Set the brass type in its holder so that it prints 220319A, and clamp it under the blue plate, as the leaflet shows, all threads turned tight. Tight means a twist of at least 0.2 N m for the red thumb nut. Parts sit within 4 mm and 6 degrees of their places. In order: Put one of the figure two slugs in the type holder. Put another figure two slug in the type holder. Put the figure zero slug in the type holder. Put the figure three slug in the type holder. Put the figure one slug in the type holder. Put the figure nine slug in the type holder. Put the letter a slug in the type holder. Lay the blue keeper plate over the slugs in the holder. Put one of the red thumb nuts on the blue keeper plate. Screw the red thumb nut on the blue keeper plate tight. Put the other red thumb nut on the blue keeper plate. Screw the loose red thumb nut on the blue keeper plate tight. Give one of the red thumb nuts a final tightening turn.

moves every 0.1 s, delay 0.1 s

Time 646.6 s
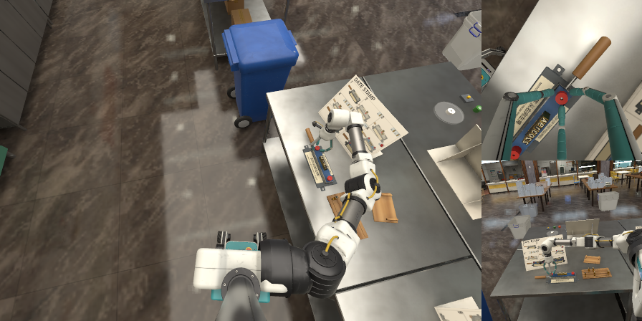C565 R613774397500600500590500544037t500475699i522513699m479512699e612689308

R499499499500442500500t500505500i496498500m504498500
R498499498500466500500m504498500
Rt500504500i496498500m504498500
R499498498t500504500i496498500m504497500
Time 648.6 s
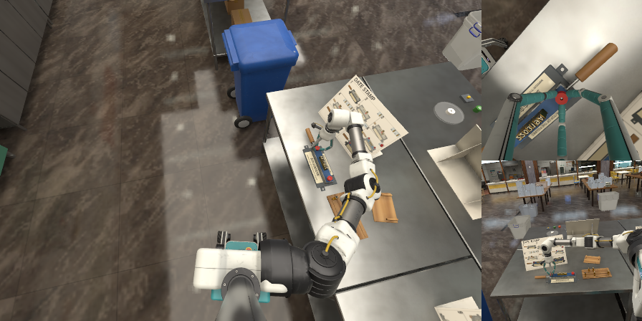C565 R614774397500600500588500547021t500483699i514508699m486509699e612689308

R498498499501582500500t500523492i472485488m528482487
R499498499501582500500
R499498499500582500500t500522492i472484487
R499498499500583500500
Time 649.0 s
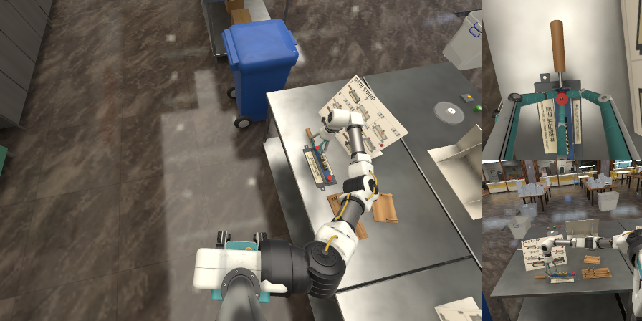C565 R613774397500600500592500462020t500484698i514509699m486509699e611691307

R499498499500583500500e493506502
R499498499500582499500
R498498499500582499500
R498498499500582500500
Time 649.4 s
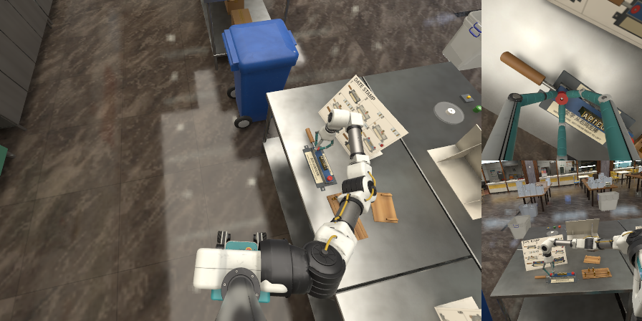C565 R613774397500600500518500402020t500484698i514509699m486509699e610693307

R498498499500582500500
R499498499501582500500
R498497499500582500500e493507502
R498497499500582500500
